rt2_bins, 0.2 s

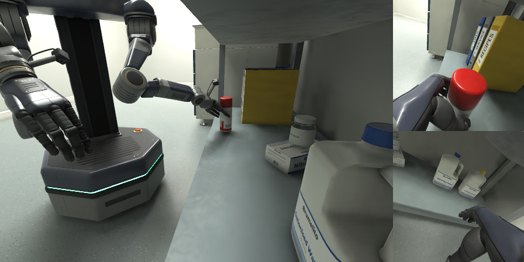R 503 -114 220, 5 12 -99, 91 40 9, 96, tips 15 -12 123, 21 106 124, 4 106 125, -13 107 122, -28 104 102. L 222 572 108, 37 68 -63, 88 -47 0, 59, tips 15 -10 125, 21 -83 125, 4 -85 125, -13 -82 122, -28 -82 109. Camera 927 -91 374, -78 52 -36, 56 83 -1

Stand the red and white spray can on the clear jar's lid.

0 128 128 128 128 128 128 0 128 128 128 128 128 128 128 128 128 128 128 128 128 128 128 140 129 159 128 129 116 138 128 128 128 128 128 128 128 128 128 128 128 128 128 128 128
